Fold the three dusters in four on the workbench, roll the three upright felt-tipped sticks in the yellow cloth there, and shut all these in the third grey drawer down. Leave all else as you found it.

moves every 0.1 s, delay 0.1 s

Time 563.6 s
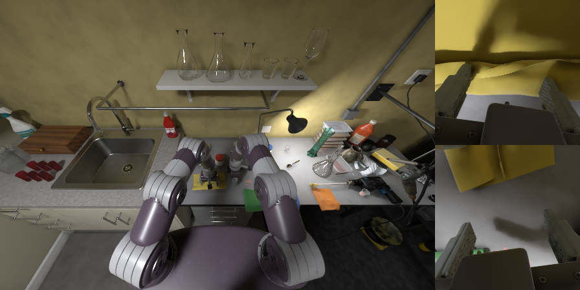C548 R526715367500600497500503600091e532597334 L487719359500600500600500492092e477599331 E500548

hold
hold
hold
hold
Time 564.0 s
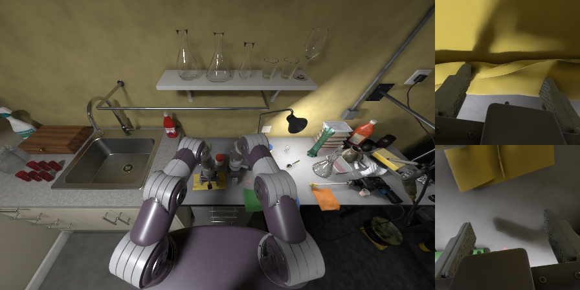C548 R526715367500600497500503600091e532597334 L487719359500600500600500492092e477599331 E500548

hold
hold
hold
hold
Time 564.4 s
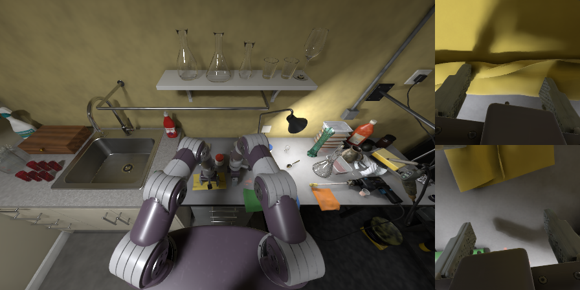C548 R526715367500600497500503600091e532597334 L487719359500600500600500492092e477599331 E500548

L500500502
L500500504
L500500505
L500500505
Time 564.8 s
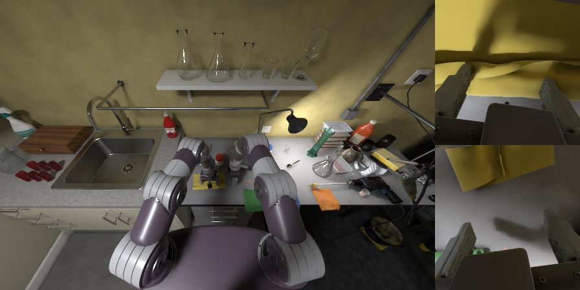C548 R526715367500600497500503600091e532597334 L487719361500600500600500492092e477599331 E500548

L500500505
L500500505
L500500505
L500500504
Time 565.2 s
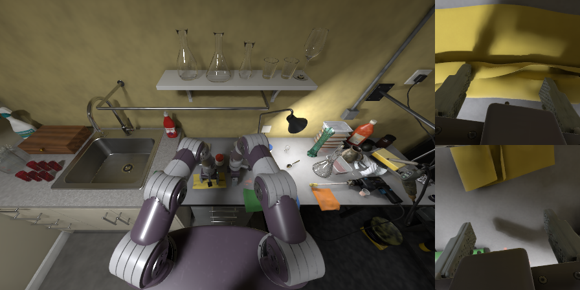C548 R526715367500600497500503600091e532597334 L487719363500600500600500492092e476600331 E500548

hold
hold
hold
hold
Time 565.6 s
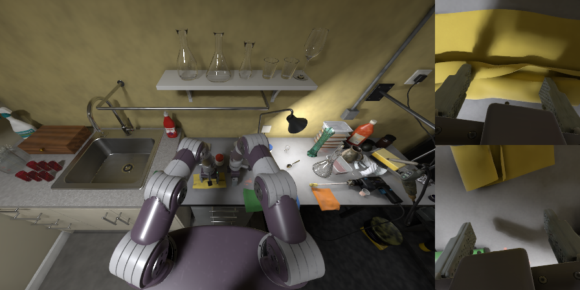C548 R526715367500600497500503600091e532597334 L487719364500600500600500492092e476601332 E500548

hold
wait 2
L500496499
L500492499
L500493495
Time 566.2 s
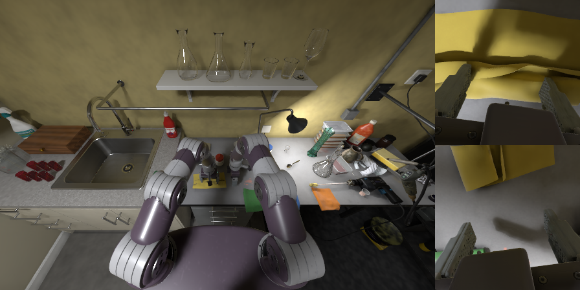C548 R526715367500600497500503600091e532597334 L487719364500600500600500492092e476600332 E500548

L500496491
L500498488
L500500489
L500503493
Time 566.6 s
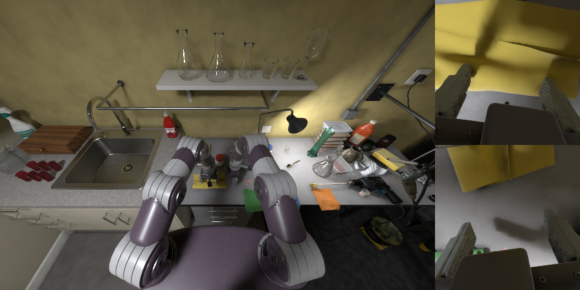C548 R526715367500600497500503600091e532597334 L487717361500600500600500492092e476598331 E500548

L500506496
L500505498
L500503500
L500500503
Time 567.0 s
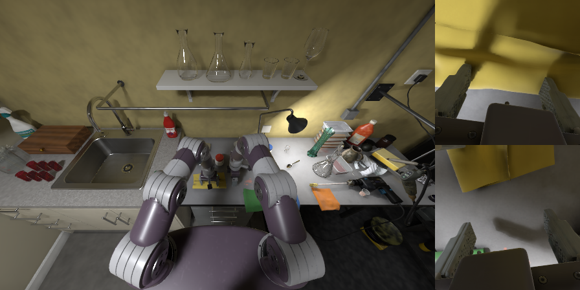C548 R526715367500600497500503600091e532597334 L487719359500600500600500492092e477599331 E500548

L499500505
L499500507
L499501507
L500500506
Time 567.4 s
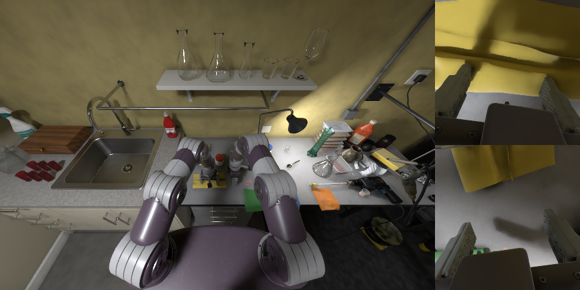C548 R526715367500600497500503600091e532597334 L487719362500600500600500492092e476600331 E500548

L500500506
L499500506
L499500507
L500500507
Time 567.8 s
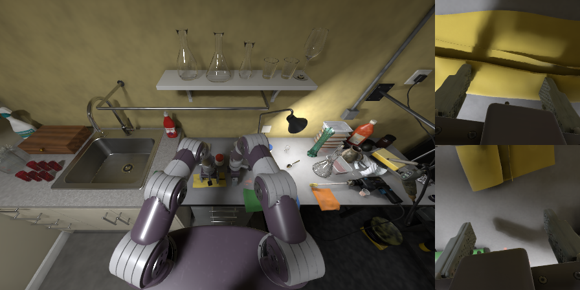C548 R526715367500600497500503600091e532597334 L487720365500600500600500492092e476601332 E500548

L500500507
L500500506
L500500506
hold
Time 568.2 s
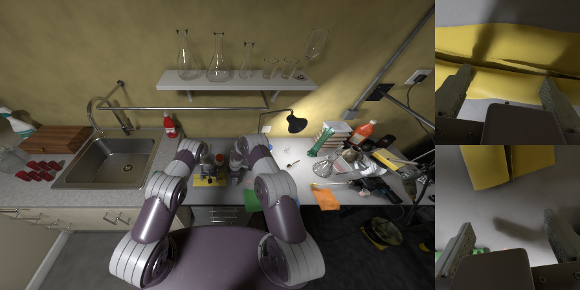C548 R526715367500600497500503600091e532597334 L487719368500600500600500492092e475603333 E500548

hold
hold
hold
L500500497
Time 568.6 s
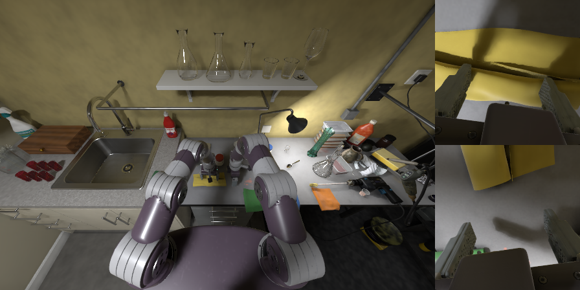C548 R526715367500600497500503600091e532597334 L487719369499600500600501492092e475604333 E500548

L500500494
L500500491
L500500490
L500500491
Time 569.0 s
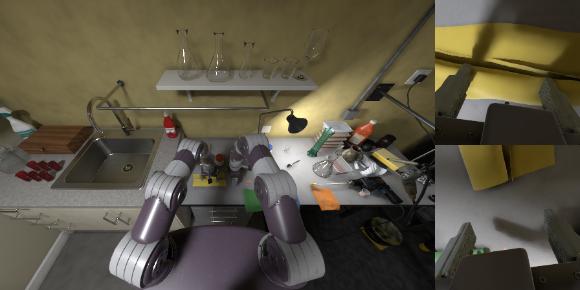C548 R526715367500600497500503600091e532597334 L487719367500600500600500492092e476602332 E500548

L500500491
L500500491
L500500491
L500499492
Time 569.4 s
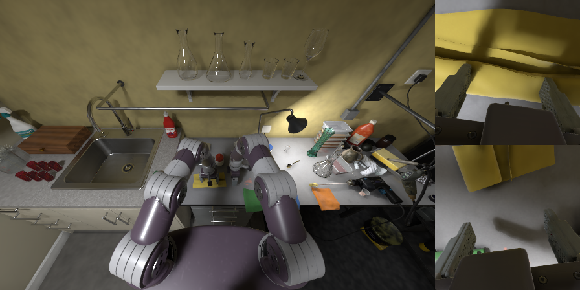C548 R526715367500600497500503600091e532597334 L487720364500600500600500492092e476601332 E500548

L500500493
L500500496
hold
hold
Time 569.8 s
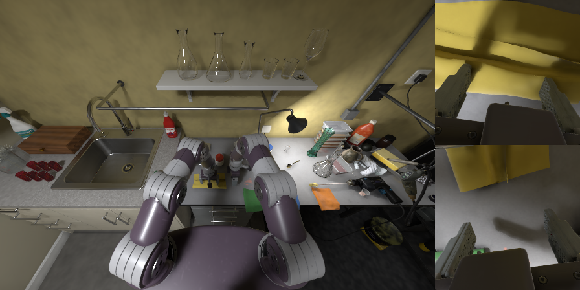C548 R526715367500600497500503600091e532597334 L487719361500600500600500492092e476600331 E500548

hold
hold
hold
hold
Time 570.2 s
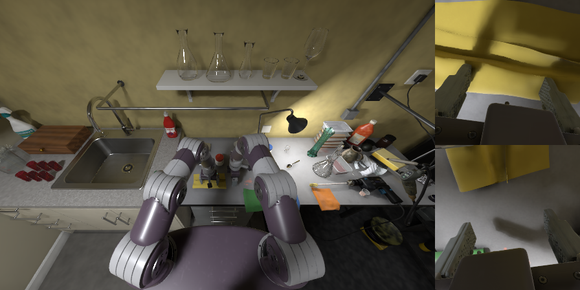C548 R526715367500600497500503600091e532597334 L487719361500600500600500492092e476600331 E500548

hold
hold
hold
hold
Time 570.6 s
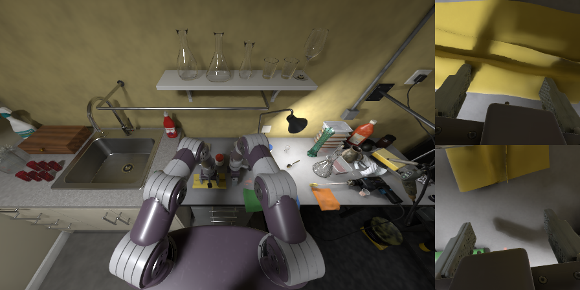C548 R526715367500600497500503600091e532597334 L487719361500600500600500492092e476600331 E500548

hold
hold
hold
hold
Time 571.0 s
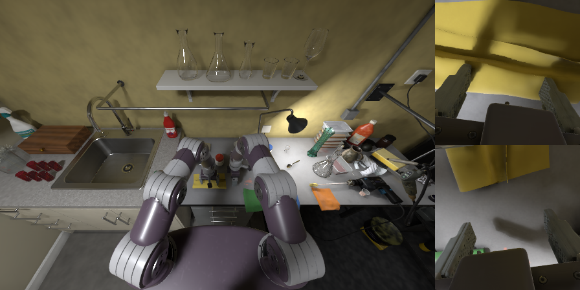C548 R526715367500600497500503600091e532597334 L487719361500600500600500492092e476600331 E500548

hold
hold
hold
L500496499
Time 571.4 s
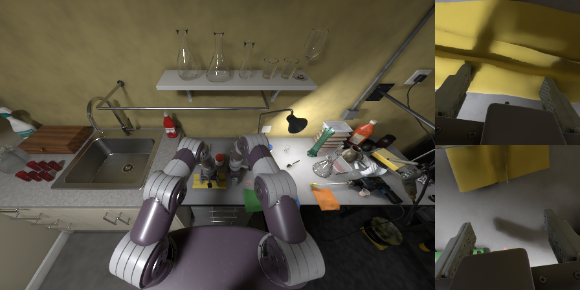C548 R526715367500600497500503600091e532597334 L487719361500600500600500492092e476600331 E500548

L500492500
L500492506
L499495513
L499498519500498500500
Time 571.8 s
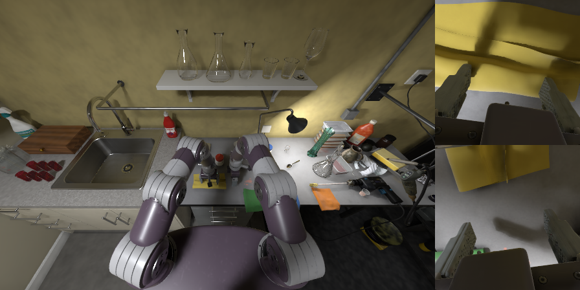C548 R526715367500600497500503600091e532597334 L487717362500600500600500492092e476598331 E500548

L499501521500497500500
L500504518500498500500
L500507512
L500508506
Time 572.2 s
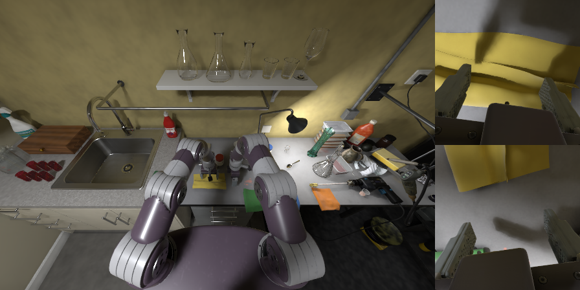C548 R526715367500600497500503600091e532597334 L487718371500600499600500495092e475603333 E500548

L500509501
L500508499
L500505498
L500502495
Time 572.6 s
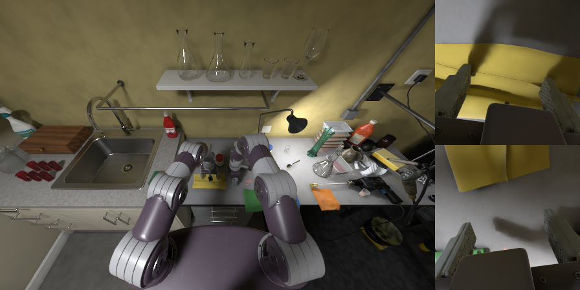C548 R526715367500600497500503600091e532597334 L487722373500600500600500495092e475608333 E500548

L500500493
L500499492
L500499491
L500499491
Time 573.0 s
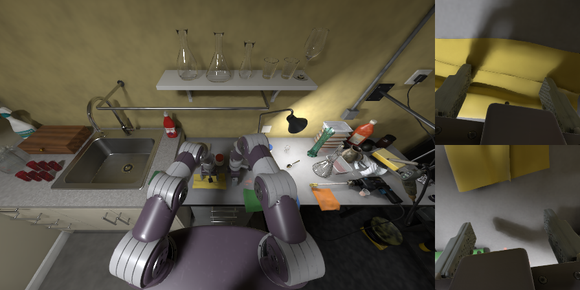C548 R526715367500600497500503600091e532597334 L487723370500600500600500495092e475608333 E500548

L500499491
L500499492
L500499492
L500499493
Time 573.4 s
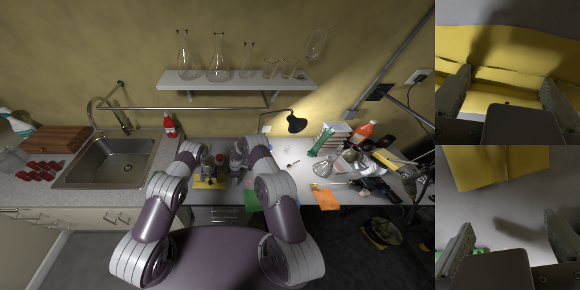C548 R526715367500600497500503600091e532597334 L487723367500600500600500495092e476606332 E500548

L500500493
hold
hold
hold
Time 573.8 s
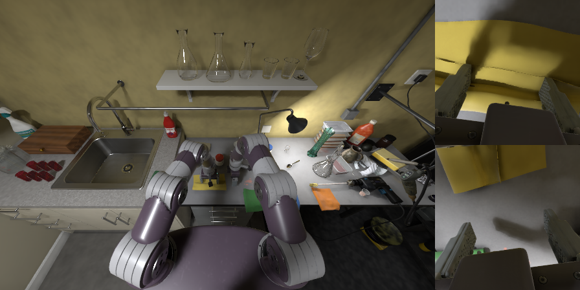C548 R526715367500600497500503600091e532597334 L487723365500600500600500495092e476605332 E500548

hold
L499499497500499500500
L500498495
L500498494500499500500
L500499493500498500500
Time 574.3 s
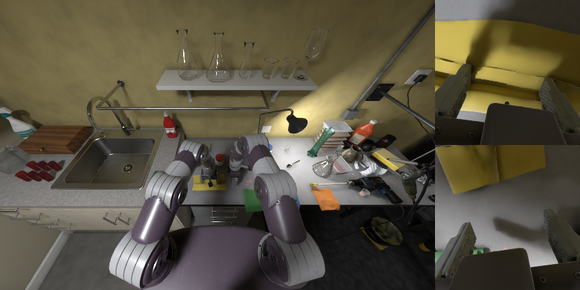C548 R526715367500600497500503600091e532597334 L487723364500600500600500495092e476604332 E500548

L500500493
L500499494500499500500
L500499494500498500500
L500499494
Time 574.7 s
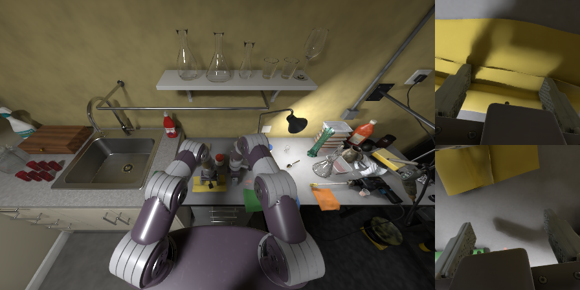C548 R526715367500600497500503600091e532597334 L487723361500600500600500498092e477603331 E500548

L500499494500499500500
L500499495500499500500
L500500496
hold
